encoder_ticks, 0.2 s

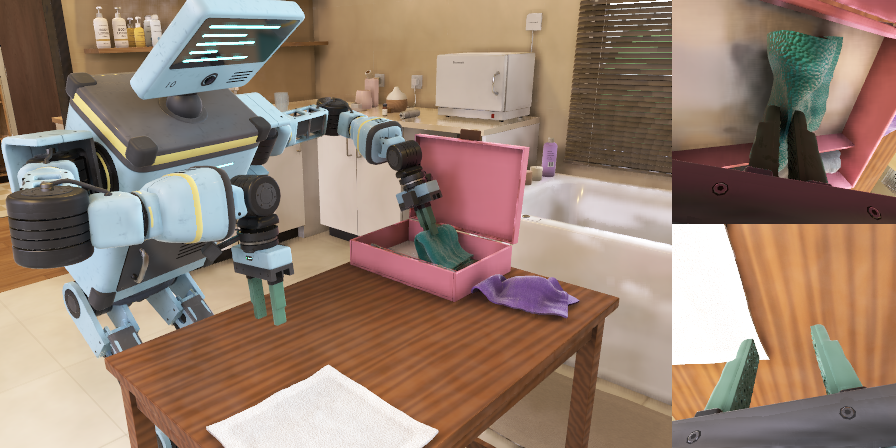R joints 126 34 -95 118 -97 87 4, 463 -117 838, 13 -3 -99, -98 16 -14, 46. L joints 92 98 -72 117 82 -51 103, 447 499 808, 44 -7 -90, 89 -15 44, 8. Torso joints 317. Base. Camera 1095 -743 1287, -58 75 -31, 80 60 -3
3484,2431,970,3385,946,3041,2090,46,3090,3169,1227,3380,2981,1473,3219,8,317,0,0,2048

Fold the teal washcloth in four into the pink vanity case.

3487,2431,971,3386,948,3043,2090,46,3118,3189,1193,3397,2982,1475,3214,6,315,0,0,2048
